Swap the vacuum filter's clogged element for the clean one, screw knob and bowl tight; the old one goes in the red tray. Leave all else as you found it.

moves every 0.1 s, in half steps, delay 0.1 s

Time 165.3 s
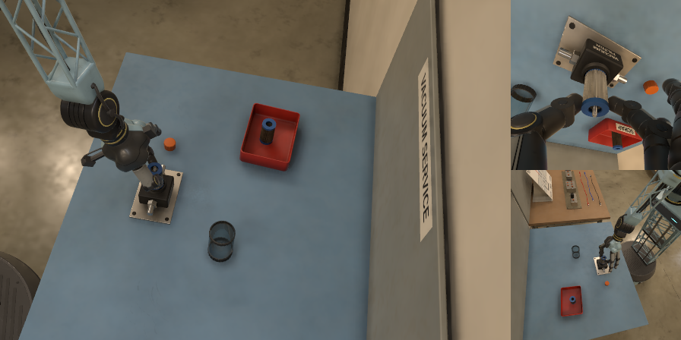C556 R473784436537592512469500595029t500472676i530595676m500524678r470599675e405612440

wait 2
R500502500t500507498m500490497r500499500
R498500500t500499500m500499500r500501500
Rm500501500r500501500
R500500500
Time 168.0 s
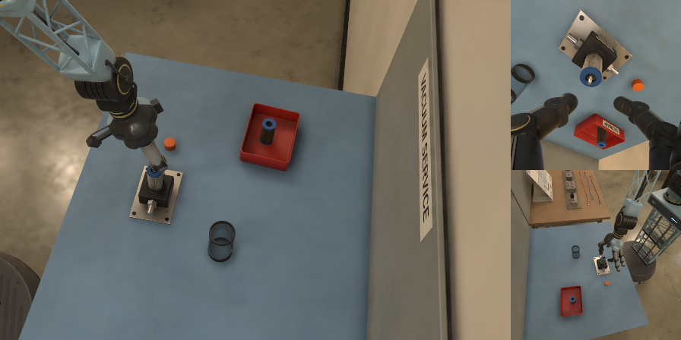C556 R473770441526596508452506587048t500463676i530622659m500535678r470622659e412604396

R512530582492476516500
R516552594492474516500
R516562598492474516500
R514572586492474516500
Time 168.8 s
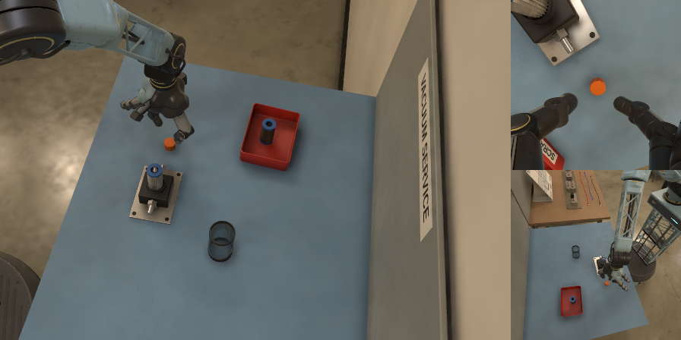C556 R478791472501600500423501564048t500463676i530622659m500535678r470622659e437638403

R500510502500498500500
hold
hold
R500514498
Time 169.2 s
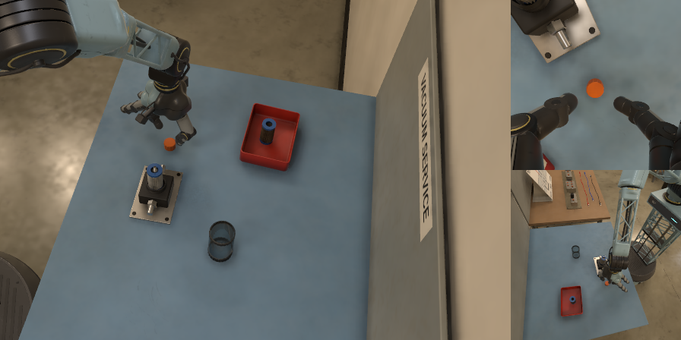C556 R478795473500600500421500561048t500463676i530622659m500535678r470622659e439641404

R500530500
R500544500
R500546500t500502500i500502498m500498500r500502498
R500536500t500505500m500495500
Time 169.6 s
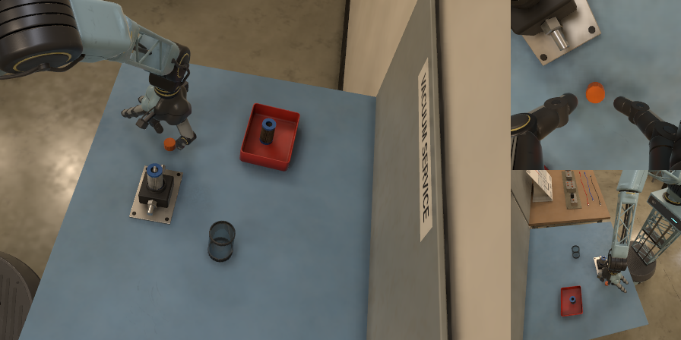C556 R478802473500600500421500561048t500463676i530622659m500535678r470622659e441647406

R500522498t500503499i500502498m500495499
R500508498t500501500i500503497m500499500
R500502500m500499500
Rt500505499i500502498m500492498r500502498
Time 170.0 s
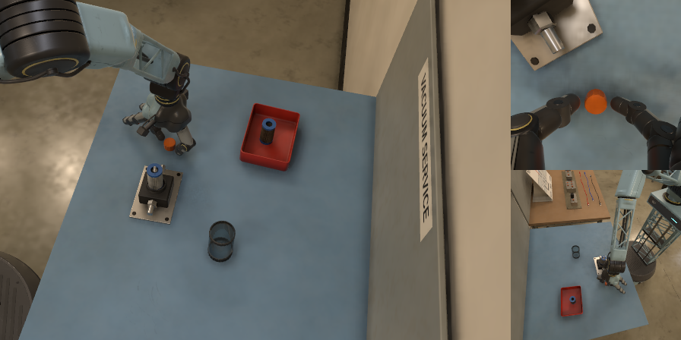C556 R478806473500600500421500562041t500466675i530621660m500530678r470621660e442649407

Rt500501500i500504497m500499500r500503497
Rt500501500m500499500
hold
Rt500504501m500497501
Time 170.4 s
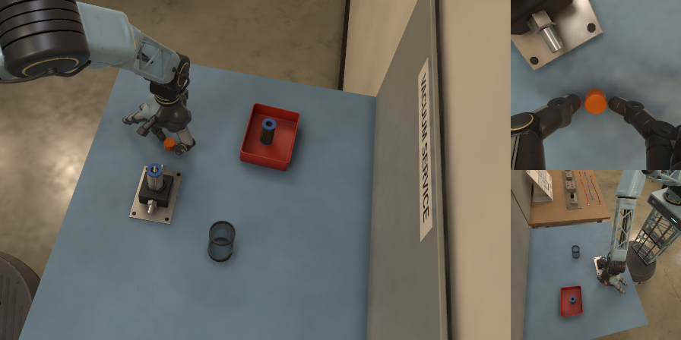C556 R478806473500600500421500562037t500468675i530624658m500528677r470620661e442649407

Rt500507501
Rt500509500m500496500
Rt500505500m500495500
Rt500502499m500497499
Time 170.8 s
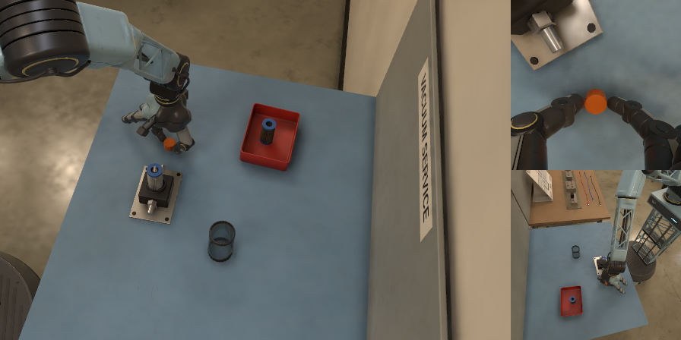C556 R478806473500600500421500562028t500474676i530625657m500525678r470620661e442649407

Rt500506498i500496503m500489497r500502498
Rt500512496i500493506m500481493r500498501
Rt500514495i500493506m500478492r500494504
R500496498i500492506r500494505
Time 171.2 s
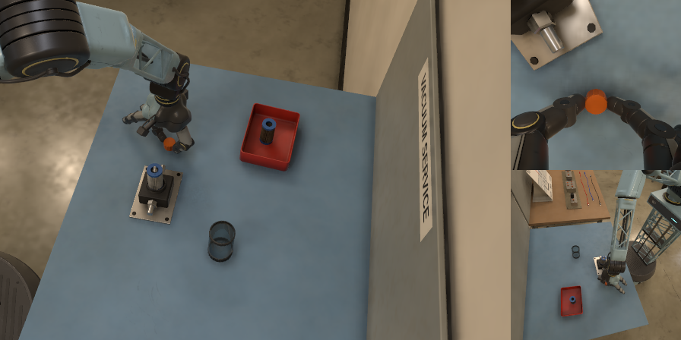C556 R478806473500600500421500562024t500475676i530620661m500523678r470616664e442649407

R500486496500492500500t500515495i500492506m500479492r500496503
R498470492500484500500i500492506r500498501e499486474
R497444478500472500500i500492505r500499501
R495422462500460500500i500492505
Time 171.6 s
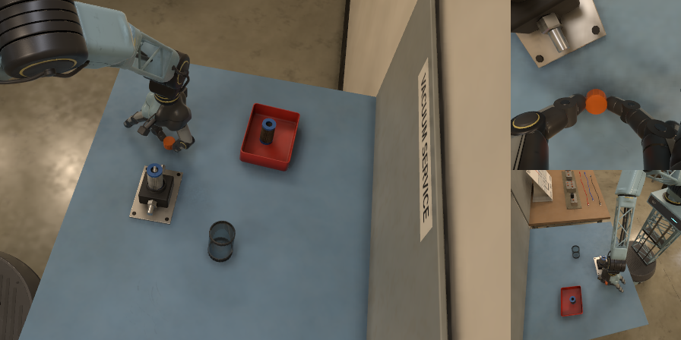C556 R478802471500600500416500554024t500476676i530611668m500523678r470607671e441645401

R493412446500452500500i500492505r500502499
R492412434500452500500i500492505
R490414428500452502500
R490416428498452502500
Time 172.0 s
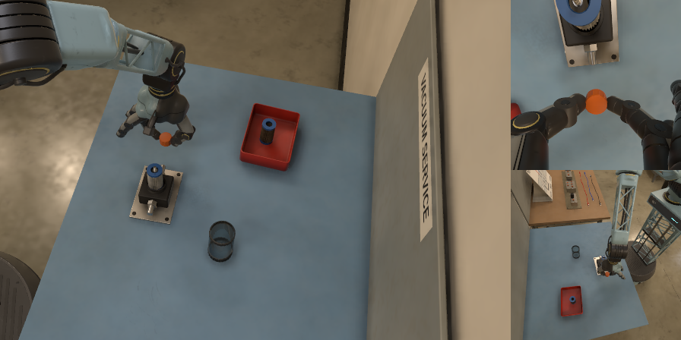C556 R477785461501600500404501526024t500476676i530602673m500523678r470607671e437634389

R490420430498454502500
R492428432500454502500e462466413
R492444436500452502500e468480419
R493466444500452502500e478492433
